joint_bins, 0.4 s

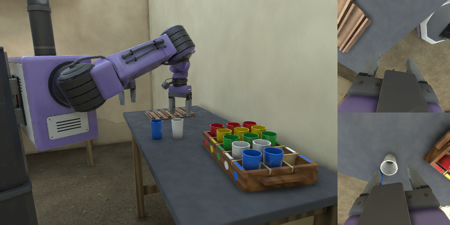R joints 113 11 59 73 -34 -88 62, 567 -41 123, 0 0 -100, 26 -97 0, 75. L joints 68 62 122 99 -51 -130 6, 512 334 128, 0 0 -100, -96 -26 0, 74. Torso joints 693. Base. Camera -138 -830 384, 61 75 -24, 77 -63 -3

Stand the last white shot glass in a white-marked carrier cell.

127 126 129 127 128 128 129 202 128 128 128 128 128 128 128 202 128 128 128 128
